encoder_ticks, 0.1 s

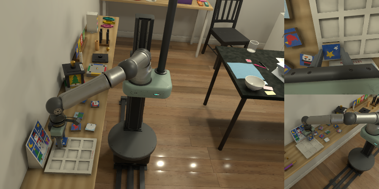R joints 9 67 -57 63 53 74 29, 589 -378 873, 0 0 -100, 100 1 0, 47. Torso joints 493. Base. Camera 1343 -91 1799, -78 7 -63, 1 100 10
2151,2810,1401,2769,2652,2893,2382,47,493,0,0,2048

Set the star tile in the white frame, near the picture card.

2152,2813,1404,2770,2654,2888,2380,35,493,0,0,2048
